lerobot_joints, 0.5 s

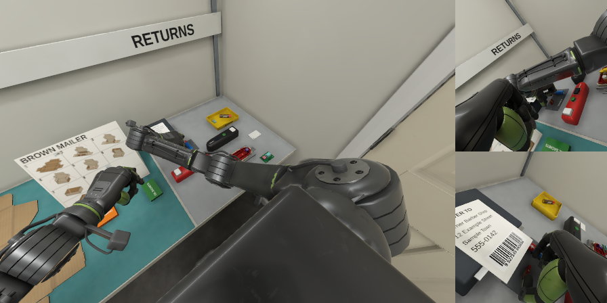R joints 47 -3 -36 58 -18 -105 107, 598 -152 30, 16 -5 -99, 15 -99 7, 18, tips 17 24 106, 17 70 108, 6 43 74, -10 40 66, -22 39 60. L joints 44 45 -62 136 22 -52 44, 405 16 180, 34 -35 -88, -63 61 -48, 0, tips 21 -44 80, 17 -47 124, 6 -44 74, -10 -40 66, -22 -38 60. Torso joints 452. Base. Head -39 52. Camera 83 -46 594, 48 -39 -78, -62 -78 0
{"right_j1.pos": 47.2, "right_j2.pos": -2.8, "right_j3.pos": -36.4, "right_j4.pos": 57.7, "right_j5.pos": -18.0, "right_j6.pos": -105.2, "right_j7.pos": 107.0, "right_grip.pos": 19, "right_thumb_x.pos": 17.2, "right_thumb_y.pos": 23.9, "right_thumb_z.pos": 106.3, "right_index_x.pos": 17.1, "right_index_y.pos": 70.2, "right_index_z.pos": 107.8, "right_middle_x.pos": 5.8, "right_middle_y.pos": 43.4, "right_middle_z.pos": 74.0, "right_ring_x.pos": -9.9, "right_ring_y.pos": 39.9, "right_ring_z.pos": 65.9, "right_little_x.pos": -21.6, "right_little_y.pos": 38.8, "right_little_z.pos": 59.7, "left_j1.pos": 44.5, "left_j2.pos": 45.4, "left_j3.pos": -62.1, "left_j4.pos": 136.3, "left_j5.pos": 22.5, "left_j6.pos": -52.4, "left_j7.pos": 44.1, "left_grip.pos": 0, "left_thumb_x.pos": 21.0, "left_thumb_y.pos": -43.8, "left_thumb_z.pos": 80.4, "left_index_x.pos": 17.3, "left_index_y.pos": -47.4, "left_index_z.pos": 124.4, "left_middle_x.pos": 6.1, "left_middle_y.pos": -43.5, "left_middle_z.pos": 74.1, "left_ring_x.pos": -10.1, "left_ring_y.pos": -40.2, "left_ring_z.pos": 66.1, "left_little_x.pos": -22.1, "left_little_y.pos": -38.5, "left_little_z.pos": 59.9, "t1.pos": 452.0, "forward.pos": 0.0, "left.pos": 0.0, "turn_left.pos": 0.0, "pan.pos": -38.5, "tilt.pos": 51.6}

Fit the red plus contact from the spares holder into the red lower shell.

{"right_j1.pos": 47.3, "right_j2.pos": -1.8, "right_j3.pos": -38.6, "right_j4.pos": 57.7, "right_j5.pos": -15.7, "right_j6.pos": -105.2, "right_j7.pos": 108.5, "right_grip.pos": 19, "right_thumb_x.pos": 17.1, "right_thumb_y.pos": 23.5, "right_thumb_z.pos": 106.9, "right_index_x.pos": 17.2, "right_index_y.pos": 69.6, "right_index_z.pos": 107.8, "right_middle_x.pos": 5.8, "right_middle_y.pos": 43.4, "right_middle_z.pos": 74.1, "right_ring_x.pos": -9.9, "right_ring_y.pos": 39.8, "right_ring_z.pos": 65.9, "right_little_x.pos": -21.4, "right_little_y.pos": 38.8, "right_little_z.pos": 59.8, "left_j1.pos": 44.5, "left_j2.pos": 45.4, "left_j3.pos": -62.1, "left_j4.pos": 136.2, "left_j5.pos": 22.5, "left_j6.pos": -52.4, "left_j7.pos": 44.1, "left_grip.pos": 0, "left_thumb_x.pos": 21.2, "left_thumb_y.pos": -44.3, "left_thumb_z.pos": 80.5, "left_index_x.pos": 17.0, "left_index_y.pos": -48.1, "left_index_z.pos": 124.9, "left_middle_x.pos": 6.0, "left_middle_y.pos": -43.3, "left_middle_z.pos": 74.3, "left_ring_x.pos": -10.1, "left_ring_y.pos": -40.3, "left_ring_z.pos": 66.0, "left_little_x.pos": -22.3, "left_little_y.pos": -39.0, "left_little_z.pos": 60.7, "t1.pos": 451.9, "forward.pos": 0.0, "left.pos": 0.0, "turn_left.pos": 0.0, "pan.pos": -38.5, "tilt.pos": 51.6}
